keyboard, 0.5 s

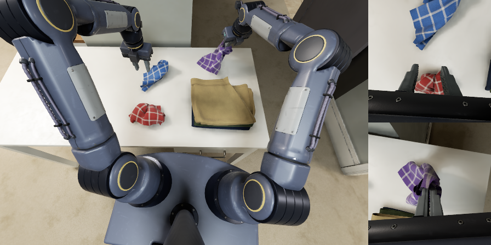R 210 579 667, -10 91 41, 97 0 25, 2. L -182 576 517, 0 100 0, 98 0 -19, 40. Base. Head 9 66. Camera 1557, 0 91 41, 100 0 0

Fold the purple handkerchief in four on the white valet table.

R> a8 r78 w1 i8 j2 x2
